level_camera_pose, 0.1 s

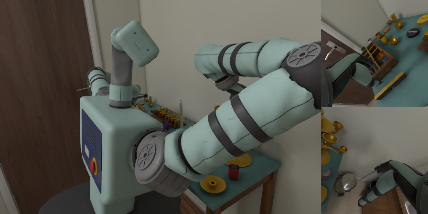R 230 245 555, 1 100 0, 100 -1 -6, 81, tips 13 -10 103, 18 89 104, 3 90 105. L -225 485 1340, -3 100 8, 47 8 -88, 22, tips 12 -22 104, 18 -56 105, 3 -57 105. Base. Camera 580, -2 33 94, 100 6 0
R558561389501600500600499494081t500500500i500500500m500500500 L444621585497600508547508412022t500500500i500500500m500500500 B500500500

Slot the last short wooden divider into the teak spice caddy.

L440625581494599513548514413022i500501500m500501500
